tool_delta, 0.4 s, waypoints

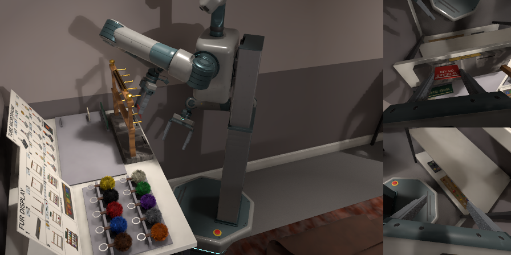R -51 1187 1650, -36 80 -48, -89 -14 44, 128. L -244 938 1613, -37 90 -23, 37 -9 -93, 79. Base. Camera 1828, 3 54 84, 100 -5 0

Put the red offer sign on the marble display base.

R500500500 L506501513500500500490 B500500500
